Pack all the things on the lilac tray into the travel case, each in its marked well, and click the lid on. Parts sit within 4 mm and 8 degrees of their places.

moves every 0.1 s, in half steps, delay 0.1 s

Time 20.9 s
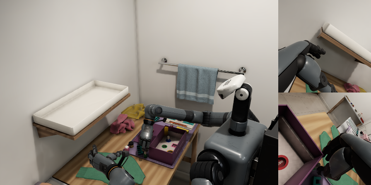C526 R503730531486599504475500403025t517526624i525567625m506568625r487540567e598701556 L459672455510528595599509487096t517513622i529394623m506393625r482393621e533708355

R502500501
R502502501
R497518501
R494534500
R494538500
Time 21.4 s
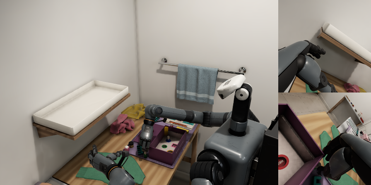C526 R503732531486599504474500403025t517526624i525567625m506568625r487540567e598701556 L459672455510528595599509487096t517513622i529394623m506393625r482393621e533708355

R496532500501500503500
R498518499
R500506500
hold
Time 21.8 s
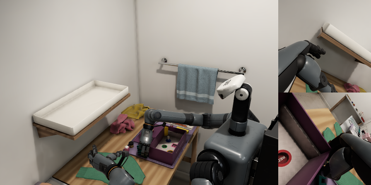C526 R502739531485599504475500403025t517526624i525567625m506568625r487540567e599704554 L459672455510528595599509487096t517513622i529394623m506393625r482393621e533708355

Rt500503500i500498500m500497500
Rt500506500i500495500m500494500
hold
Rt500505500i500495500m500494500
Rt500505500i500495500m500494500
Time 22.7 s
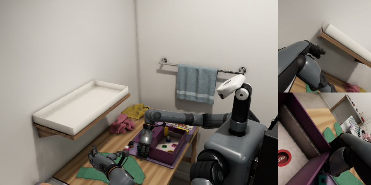C526 R502739531485599504475500403007t517534624i525559625m506557625r487540567e598704554 L459672455510528595599509487096t517513622i529394623m506393625r482393621e533708355

Rt501508497i500497498m500498497r500500498
R500498500t501507498i500498499m500500498r500500497
R500484500
R500470500i500497499m500498500r500500497
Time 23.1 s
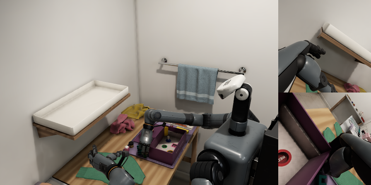C526 R502738531485599504475500403006t517535623i525559624m506556624r487540565e598704554 L459672455510528595599509487096t517513622i529394623m506393625r482393621e533708355

R501468498t500505499r500500497
R501472498
R500482500r500501498
hold
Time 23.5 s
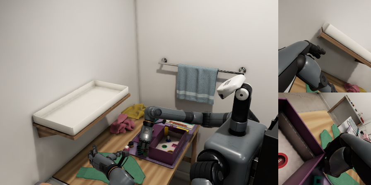C526 R502732530485599504475500403006t516535623i525559624m506556625r487540562e598702555 L459672455510528595599509487096t517513622i529394623m506393625r482393621e533708355

Rr500501499
Rr500501499
R500496500
R500478500
R502456501
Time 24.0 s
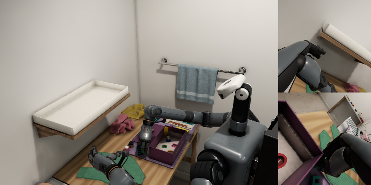C526 R502731531485599504474500403006t516535623i525559624m506556625r487542560e597701555 L459672455510528595599509487096t517513622i529394623m506393625r482393621e533708355

R510432506501500503500
R522418511502500505500
R547430523506500507500
R571454537506500507500i500496499
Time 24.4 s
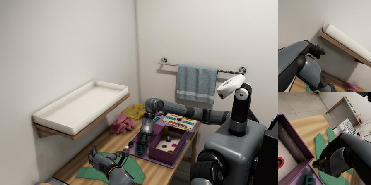C526 R504718532483598505474501403006t516535623i525559624m506556625r487542560e598697558 L459672455510528595599509487096t517513622i529394623m506393625r482393621e533708355

R583482546506500507500t501506498m500497498r500500499
R587506548506500507500t501507498
R584534544508498507500r500500498
R573554538507498509500
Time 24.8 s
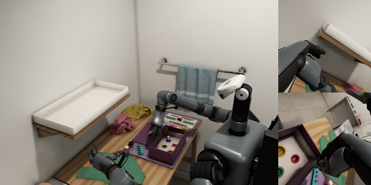C526 R520712541477597511474504404005t516536623i525559625m506556624r487542559e615698563 L459672455510528595599509486096t517513622i529394623m506393625r482393621e533708355

R555570530505500509500
R539576522506500507500
R522564511505500504500
R509546504504500501500
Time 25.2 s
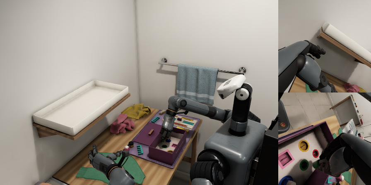C526 R533726548470594515474507404005t516536623i525559625m506556624r487542558e634703560 L459672455510528595599509486096t517513622i529394623m506393625r482393621e533708355

R502524501
hold
hold
hold
R499504497501502498500
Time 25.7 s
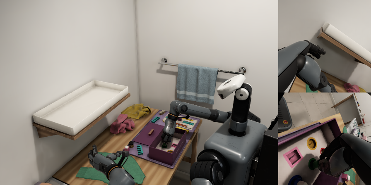C526 R534732548470594517474509404005t516536623i525559625m506556624r487542558e636705559 L459672455510528595599509487096t517513622i529394623m506393625r482393621e533708355

R497508497500502496500
R499510497
R500510500
R504508500
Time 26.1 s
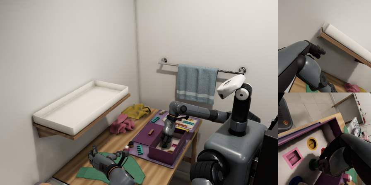C526 R534734548472594517474509404005t516536623i525559625m506556624r487542558e635705558 L459672455510528595599509487096t517513622i529394623m506393625r482393621e534708355

R505502498
R500500500497500492500
R495500502491500484500
R491502505490500483500
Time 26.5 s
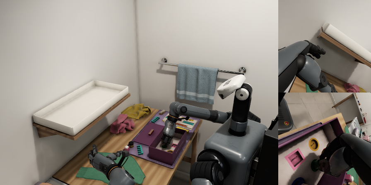C526 R535735548474595516474509404005t516536623i525559625m506556624r487542558e635705559 L459672455510528595599509487096t517513622i529394623m506393625r482393621e533708355

R490504504490500483500
R492506503491500486500
R494506504494500489500
R497508503497500492500
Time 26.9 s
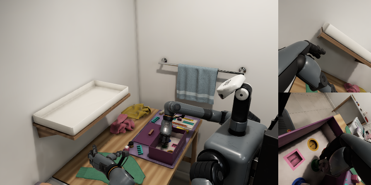C526 R533736548486599508475504403005t516536623i525559625m506556624r487542558e628704560 L459672455510528595599509487096t517513622i529394623m506393625r482393621e533708355

R495506502498500495500
hold
R500500500
hold
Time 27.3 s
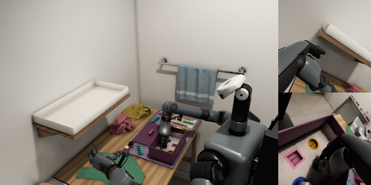C526 R532737549490599506475503403005t516536623i525559625m506556624r487542558e625704560 L459672455510528595599509487096t517513622i529394623m506393625r482393621e533708355

hold
Rt501505499m500498500
Rt500502500i500499500m500499500
Rt500499500i500501500m500501500
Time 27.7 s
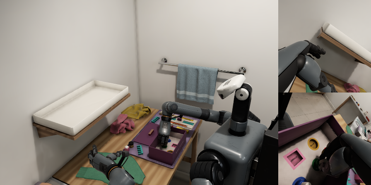C526 R533737549490599506475503403006t516535623i525559625m506556625r487542558e625704560 L459672455510528595599509487096t517513622i529394623m506393625r482393621e533708355

Rt500499500i500502500
Rt500498500i500502500m500502500
Rt500498500i500503500m500503500
Rt500494500i501505500m500508500r500500501
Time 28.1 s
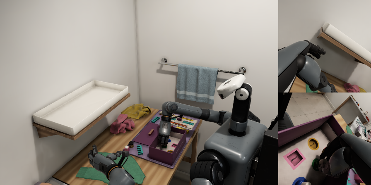C526 R533737549490599506475503403010t516533624i525561625m506558625r487542558e625704560 L459672455510528595599509487096t517513622i529394623m506393625r482393621e533708355

Rr500499505
hold
Rr500499506
Rt501499500m500501500r500499504
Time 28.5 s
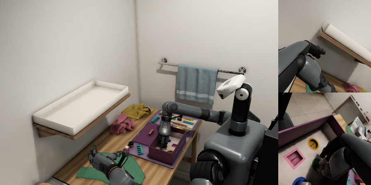C526 R533737549490599506475503403021t516528624i525566625m506565625r487541562e625704560 L459672455510528595599509487096t517513622i529394623m506393625r482393621e533708355

Rr500500504
R500496500498502499500t500498500i500502500m500502500r500500502
R500482500500508500500t500492500i501507500m500507500
R501464503500514504500m500507500
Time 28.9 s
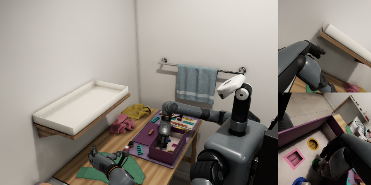C526 R533736549491599506473503404023t517527624i525567625m506567625r487540566e625704560 L459672455510528595599509487096t517513622i529394623m506393625r482393621e533708355

R501446507501522509500
R502434512500528511500t500498500
R500430522500532511500i500501500
R496432531500534511500
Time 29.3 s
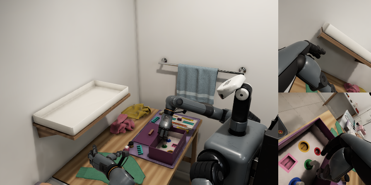C526 R532724551485599509456502410036t517520624i526573625m506573625r487540566e629702561 L459672455510528595599509486096t517513622i529394623m506393625r482393621e533708355

R497438540499534513500
R496442548501534513500
R497448557500534511500
R495454561500534511500
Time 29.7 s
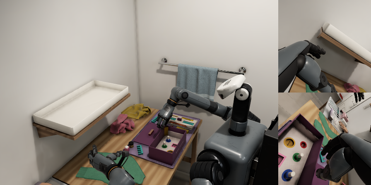C526 R531710561480597514434497424036t517520624i526573625m506573625r487540566e634699562 L459672455510528595599509486096t517513622i529394623m506393625r482393621e533708355

R492462568499534508500
R493468572495534507500
R491476576494536504500
R492484579496536505500
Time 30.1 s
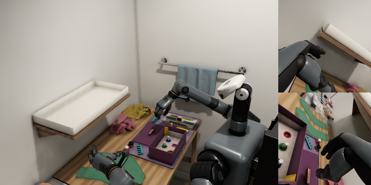C526 R530702576479596517417492444036t517520624i526573625m506573625r487540566e635696563 L459672455510528595599509487096t517513622i529394623m506393625r482393621e533708355

R492490579496534505500
R492496579495534507500
R492502579495536507500
R492510579498536506500
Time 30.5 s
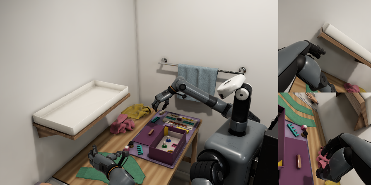C526 R528701594480596519406487469036t517520624i526573625m506573625r487540566e634694564 L459672455510528595599509487096t517513622i529394623m506393625r482393621e533708355

R490518578498536506500
R491524576495536507500
R491530572493534506500
R492538568492534503500
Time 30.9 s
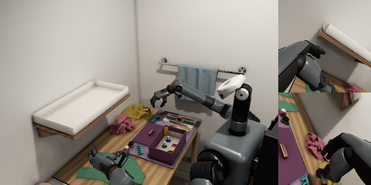C526 R527705611482596521402482496036t517520624i526573625m506573625r487540566e631695564 L459672455510528595599509487096t517513622i529394623m506393625r482393621e533708355

R493544562491534501500
R491548555488534497500
R491554548484532496500
R494558543485532494500
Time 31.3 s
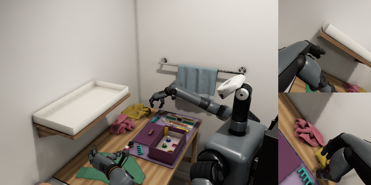C526 R526715624487598516404484523036t517520624i526573625m506573625r487540566e626697564 L459672455510528595599509487096t517513622i529394623m506393625r482393621e533708355

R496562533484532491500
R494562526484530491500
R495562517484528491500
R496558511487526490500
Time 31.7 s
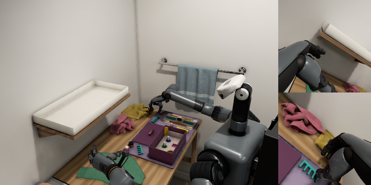C526 R525729630496600506411493546036t517520624i526573625m506573625r487540566e618698563 L459672455510528595599509487096t517513622i529394623m506393625r482393621e533708355

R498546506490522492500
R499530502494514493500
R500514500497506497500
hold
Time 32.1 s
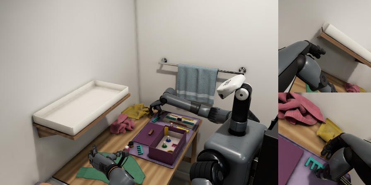C526 R525737631502600499419502558036t517520624i526573625m506573625r487540566e612699562 L459672455510528595599509487096t517513622i529394623m506393625r482393621e533708355

hold
R512496513500502500500
R522492526500506500500
R524498527500506500500
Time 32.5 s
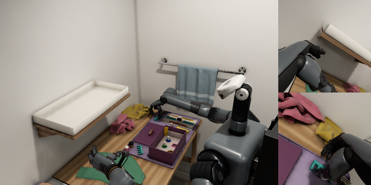C526 R527737633502600499420502559036t517520624i526573625m506573625r487540566e612698562 L459672455510528595599509487096t517513622i529394623m506393625r482393621e533708355

R521508523500504500500
R514508514
hold
hold
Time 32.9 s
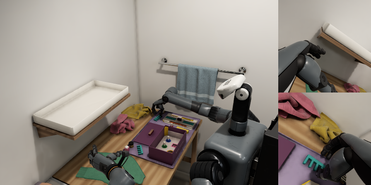C526 R530738637502600499421502561036t517520624i526573625m506573625r487540566e613697562 L459672455510528595599509487096t517513622i529394623m506393625r482393621e533708355

hold
R498516499500502500500
R498532499
R500536500
R500528500502500501500
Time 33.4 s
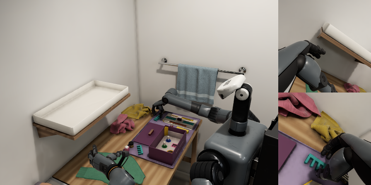C526 R530741637502600499422502562036t517520624i526573625m506573625r487540566e612699562 L459672455510528595599509487096t517513622i529394623m506393625r482393621e533708355

R499516497
hold
hold
Rt500503500i500497500m500497500
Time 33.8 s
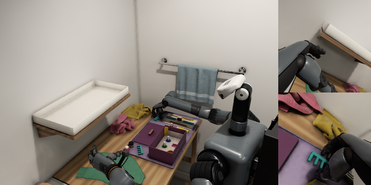C526 R530745637502600500422501562036t517520624i526573625m506573625r487540566e612700561 L459672455510528595599509487096t517513622i529394623m506393625r482393621e533708355

Rt500506500i500495500m500495500
Rm500495500
Rt500505500i500495500m500495500
Rt500499500i499495500m500499500
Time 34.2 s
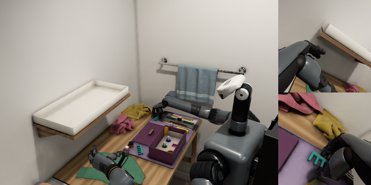C526 R530745637502600500422502562028t517524624i526569625m506569625r487540566e612700561 L459672455510528595599509487096t517513622i529394623m506393625r482393621e533708355

Rt500502499i500499499m500499499
R502498501t501505499i500499499m500498499r500500498
R502484501t501507498r500500497
R500470500t501506499i500498500
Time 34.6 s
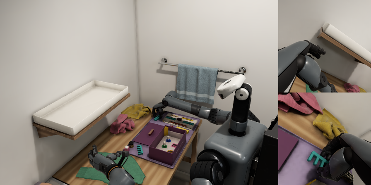C526 R530745637502600499422502562026t517525623i525568624m506568624r487540566e612700561 L459672455510528595599509487096t517513622i529394623m506393625r482393621e533708355

R498466499m500497499r500500497
R500472500t500503500r500500497
R500482500
Rr500501498
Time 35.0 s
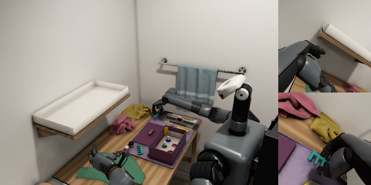C526 R530738637502600500422501562025t517526623i525568625m506567624r487540562e613698562 L459672455510528595599509487096t517513622i529394623m506393625r482393621e533708355

hold
Rt500504499m500498500
R502498501
R502482501500506500500
R503462499499514502500
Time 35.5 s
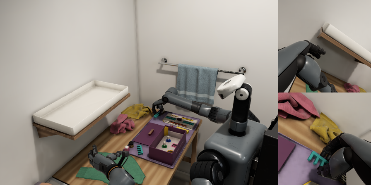C526 R530738637502600500422502562024t517527623i525567625m506567624r487541560e613698562 L459672455510528595599509487096t517513622i529394623m506393625r482393621e533708355

R508442497499524502500
R516432493497532501500
R528430490497534503500e527490509
R538434487497534503500
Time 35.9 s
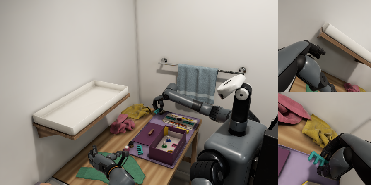C526 R532726636500600499433501574023t517527623i525567625m506567625r487541560e615697563 L459672455510528595599509487096t517513622i529394623m506393625r482393621e533708355

R548440483497536501500
R556450477497536501500
R563460476497534501500
R569472474497534501500
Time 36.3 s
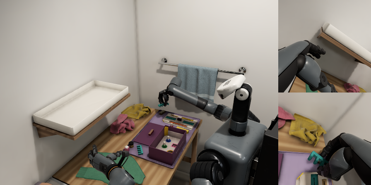C526 R541713632498600498456501590023t517527623i525567625m506567625r487541560e623696564 L459672455510528595599509486096t517513622i529394623m506393625r482393621e533708355

R571484472496534500500
R573494473496536500500
R573506473496536500500
R571516472496534500500
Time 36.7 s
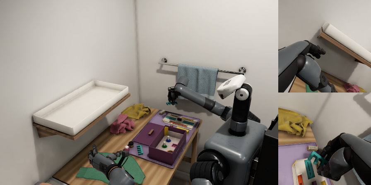C526 R557708627496600498481502598023t517527623i525567625m506567625r487541560e634699562 L459672455510528595599509486096t517513622i529394623m506393625r482393621e533708355

R569528474494534500500e547520480
R566538475494534500500
R560548479496536500500
R551558480496536500500
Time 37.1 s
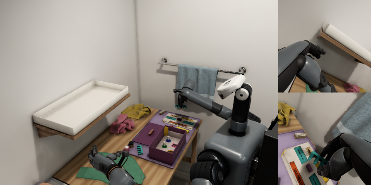C526 R572713621494600496508504600023t517527623i525567625m506567625r487541560e644704557 L459672455510528595599509486096t517513622i529394623m506393625r482393621e533708355

R542566482494534500500
R533570487494534500500
R525572493494534500500
R515570495496530500500
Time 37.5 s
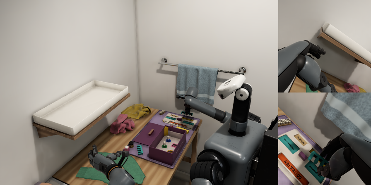C526 R581727617492600495534507594023t517527623i525567625m506567625r487541560e648712551 L459672455510528595599509487096t517513622i529394623m506393625r482393621e533708355

R508554497497524501500
R503536499498516499500
R501518498498508499500
R500506500
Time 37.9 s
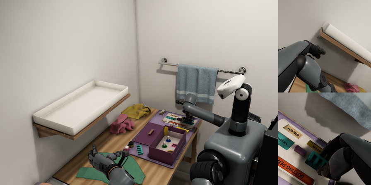C526 R584739616491599495551509586023t517527623i525567625m506567625r487541560e646716548 L459672455510528595599509487096t517513622i529394623m506393625r482393621e533708355

hold
hold
Rt499503500i500498500m500497499
hold
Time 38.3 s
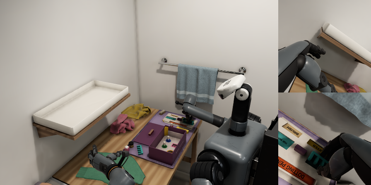C526 R584740616491599494551510585023t517527623i525567625m506567625r487541560e646716548 L459672455510528595599509487096t517513622i529394623m506393625r482393621e533708355

R500502500499500497500
R498510499498500495500
R498514499498500495500t500505499i500497499m500497499
R500512500e503496503
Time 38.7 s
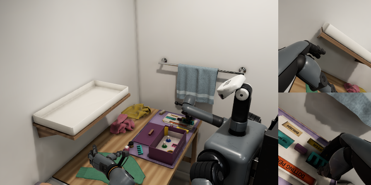C526 R583741616493600493552509585023t516527624i525566625m506566624r487541560e645716548 L459672455510528595599509487096t517513622i529394623m506393625r482393621e533708355

R503508499
R506502500
R506500500503500497500
R501502498508500490500
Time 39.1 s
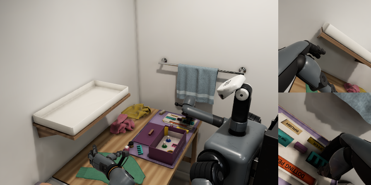C526 R584742616494600493552509585022t516527624i525566624m506566624r487541560e646716548 L459672455510528595599509487096t517513622i529394623m506393625r482393621e533708355

R497504497510500487500
R496504499506500490500
R496502499505500493500
hold
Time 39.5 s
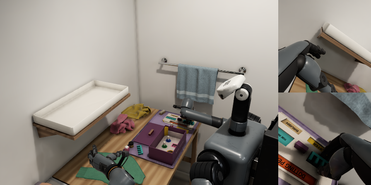C526 R584743616502600499552500585022t516527624i525565624m506566624r487541560e646715549 L459672455510528595599509487096t517513622i529394623m506393625r482393621e533708355

R500500500500500500500
hold
hold
Rt501502500i500499500m500499500
Rt500499500i500500501m500499500
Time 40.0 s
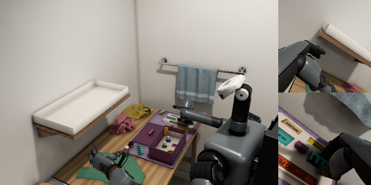C526 R584743616502600500552499585022t516527624i525565624m506566624r487541560e645715549 L459672455510528595599509487096t517513622i529394623m506393625r482393621e533708355

Ri500501500m500501500
Rt500498500i500502500m500502500
Rt500498500i500503500m500503500
Rt500497500i500503500m500503500
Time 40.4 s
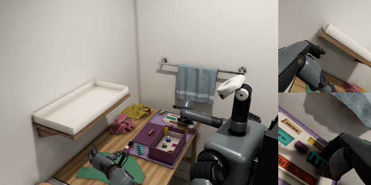C526 R584743616502600500552499585025t516525624i525567625m506567624r487541560e645715549 L459672455510528595599509487096t517513622i529394623m506393625r482393621e533708355

Rt500494500i501506500m500506500r500499502
Rt501495500r500499504
Rm500504500r500499505
Rr500500504
